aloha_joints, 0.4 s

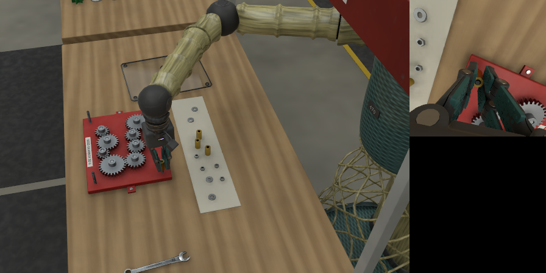R joints 86 29 95 88 87 93 -38, 821 -50 65, -1 1 -100, 99 12 -1, 13. Torso joints 620. Base. Camera 904 879 1090, -16 -69 -71, -98 22 0
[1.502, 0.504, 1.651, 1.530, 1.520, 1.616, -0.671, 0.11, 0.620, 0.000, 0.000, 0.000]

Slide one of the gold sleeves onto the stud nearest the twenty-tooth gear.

[1.494, 0.506, 1.644, 1.531, 1.513, 1.603, -0.671, 0.09, 0.620, 0.000, 0.000, 0.000]
